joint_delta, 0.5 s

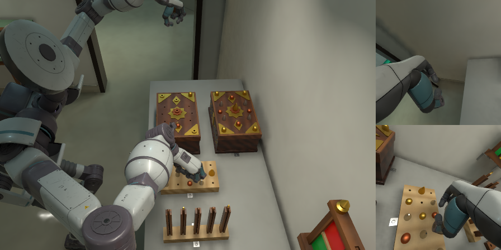R joints 145 47 -115 130 -121 88 -64, 657 -167 89, 0 0 -100, 86 -50 0, 13, tips 24 35 133, 26 81 135, 8 54 93. L joints 151 83 -83 112 70 -103 60, 622 556 376, -1 0 -100, -77 -64 1, 10, tips 24 -37 133, 26 -79 135, 9 -54 93. Torso joints 290. Base. Camera 587 -807 1130, 6 66 -74, 100 -6 2

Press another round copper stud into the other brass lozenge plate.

R489516488502471488495499t500500500i500500500m500500500 L500500500500499500500501t500501500i500500500m500500500 B500500500
